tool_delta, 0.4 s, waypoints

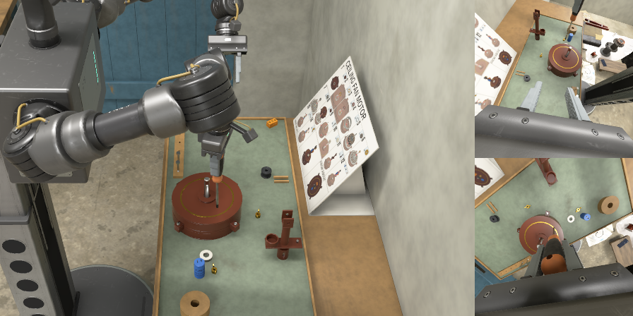R -12 1019 1054, 0 100 0, -26 0 -97, 33. L 8 1005 1394, 3 71 -71, -100 0 -5, 46. Base. Camera 1294, 2 69 73, 100 -4 0

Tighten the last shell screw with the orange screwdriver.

R460513498500500395468 L501500500500500500500 B500500500
